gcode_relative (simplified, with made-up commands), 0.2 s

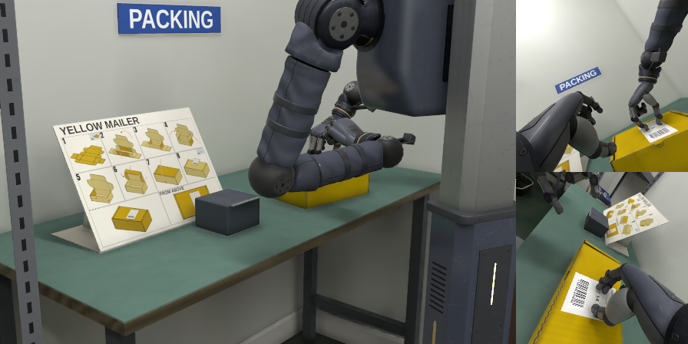R 552 -70 99, 0 3 -100, -7 100 3, 27, tips 15 26 124, 24 67 125, 6 67 125, -10 40 66, -22 39 59. L 393 3 184, 83 1 -56, -55 -19 -82, 42, tips 15 -8 125, 15 -86 126, 6 -44 74, -10 -40 66, -22 -39 59. Base. Camera -952 844 486, 88 -41 -23, -42 -91 0

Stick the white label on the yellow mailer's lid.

T1 G91 G1 X-0.8 Y-0.3 Z10.2
T2 G91 G1 X0.0 Y0.0 Z0.0 A0.0 B0.0 C0.0 S41.7
